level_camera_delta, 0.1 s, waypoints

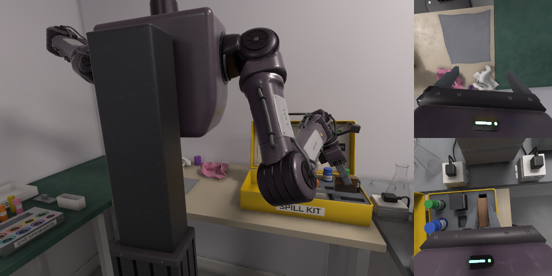R 432 310 668, 42 89 -16, -34 0 -94, 21. L -297 138 1045, 0 100 0, -86 0 51, 110. Base. Camera 450, -1 22 98, 100 5 0

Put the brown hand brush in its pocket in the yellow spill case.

R515506495502495505492 L500500500 B500500500
